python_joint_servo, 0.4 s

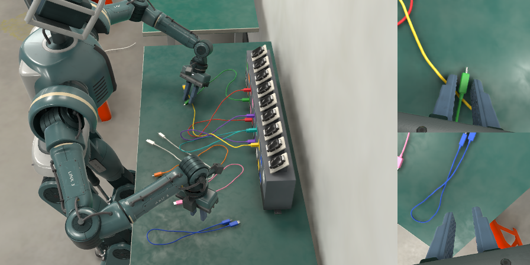R joints 38 71 -35 110 79 -95 -25, 405 -371 177, 4 6 -100, 83 -56 0, 24. L joints 51 58 -76 87 98 -78 -110, 382 283 19, -31 -35 -88, -74 67 0, 20. Torso joints 445. Base. Camera 408 -1256 1427, 0 69 -72, 100 -3 -2
right.servo_j([0.661, 1.237, -0.615, 1.926, 1.379, -1.666, -0.430])
right.gripper.move(0.024)
left.servo_j([0.894, 1.005, -1.320, 1.516, 1.717, -1.362, -1.912])
left.gripper.move(0.020)
torso.move(0.445)
base.move(0.000, 0.000, 0.000)

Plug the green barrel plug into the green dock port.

left.gripper.move(0.000)
